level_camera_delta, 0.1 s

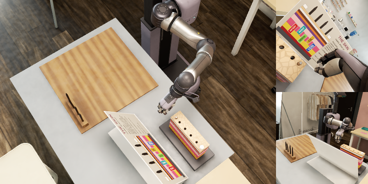R 103 1371 584, 0 100 0, -82 0 -57, 12, tips 12 27 105, 18 50 106, 3 52 105, -11 44 102. Base. Camera 1576, -2 90 45, 100 2 0

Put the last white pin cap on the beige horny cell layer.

R542498479500497500488t503510497i499492497m500498499r500500500 B500500500
